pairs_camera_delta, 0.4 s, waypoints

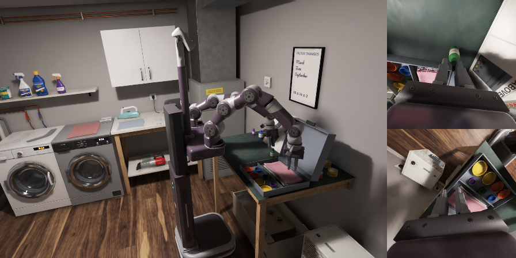R 523 202 1185, 11 89 44, -89 -11 45, 20. L 576 119 1654, 12 97 20, 97 -16 19, 20. Base. Camera 1724, -8 -93 -37

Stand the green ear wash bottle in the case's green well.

R: position x=+0 y=+0 z=+0 | L: position x=+4 y=+6 z=+1 grip=+38 | base forward=+0 left=+0 turn_left=+0.0
